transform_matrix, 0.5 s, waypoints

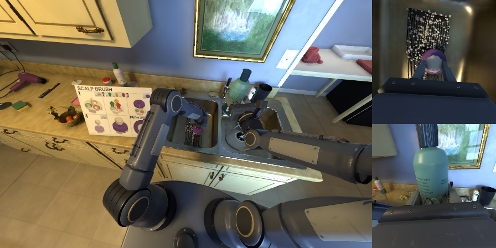R 506 -127 1223, 96 29 0, 29 -96 0, 60. L 602 17 834, 32 1 -95, 3 -100 0, 41. Base. Head 10 53. Camera 47 12 1586, 59 10 -80, 17 -99 0
right matrix: 0.005 0.290 0.957 0.506 -0.002 -0.957 0.290 -0.127 1.000 -0.004 -0.004 1.223; gripper: 0.060
left matrix: 0.946 0.033 0.321 0.602 0.031 -0.999 0.012 0.017 0.321 -0.001 -0.947 0.834; gripper: 0.041
base: 0.000 0.000 0.000
head: 0.173 0.923

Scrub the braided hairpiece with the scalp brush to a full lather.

right matrix: 0.003 0.290 0.957 0.506 -0.003 -0.957 0.290 -0.127 1.000 -0.003 -0.002 1.224; gripper: 0.050
left matrix: 0.949 0.023 0.316 0.588 0.023 -1.000 0.004 0.017 0.316 0.003 -0.949 0.831; gripper: 0.030
head: 0.174 0.922
